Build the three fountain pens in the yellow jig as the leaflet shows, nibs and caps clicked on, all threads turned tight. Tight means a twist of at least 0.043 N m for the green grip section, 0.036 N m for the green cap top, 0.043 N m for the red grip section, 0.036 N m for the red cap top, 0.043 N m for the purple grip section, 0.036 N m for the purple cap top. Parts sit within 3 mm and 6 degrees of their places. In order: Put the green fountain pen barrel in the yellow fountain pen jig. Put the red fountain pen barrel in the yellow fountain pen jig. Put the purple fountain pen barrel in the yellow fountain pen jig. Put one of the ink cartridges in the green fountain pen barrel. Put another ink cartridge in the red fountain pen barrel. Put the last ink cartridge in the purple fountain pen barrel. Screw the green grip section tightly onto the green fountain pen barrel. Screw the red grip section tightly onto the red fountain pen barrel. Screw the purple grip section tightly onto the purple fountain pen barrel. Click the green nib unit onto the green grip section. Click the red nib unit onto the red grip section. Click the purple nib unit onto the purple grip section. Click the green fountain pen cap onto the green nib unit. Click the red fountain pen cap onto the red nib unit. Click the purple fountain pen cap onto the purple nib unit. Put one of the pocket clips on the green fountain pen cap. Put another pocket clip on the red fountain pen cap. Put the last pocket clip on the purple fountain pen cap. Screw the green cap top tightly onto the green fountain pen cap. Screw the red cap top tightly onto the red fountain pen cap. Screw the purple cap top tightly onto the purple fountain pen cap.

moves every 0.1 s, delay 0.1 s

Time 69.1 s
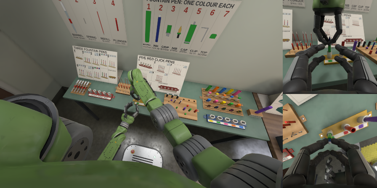C559 R491687356500600500584500445004t518490646i518510646m482507645r482493645e526613288 L486691337535502594594500465026t518521647i518479647m482479647r482521647e448638223

R502499498t500498500i500501500m500502500
R505493498t500498500i500502500m500502500r500498500
R511487498t500497500i500503500m500503500r500497500
R525486498t500497500i500503500m500504500r500495500
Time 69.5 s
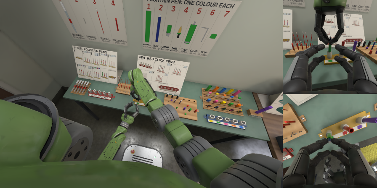C559 R493685355500600500584500446009t518487646i518512646m482509645r482491645e528613286 L486690337535502594594500465026t518521647i518479647m482479647r482521647e448638223

R541491496t500497500i500503500m500505501r500494501
R552496495m500504501r500495501
R558500495m500503501
R559503495499501500500i500501500m500502501r500498501
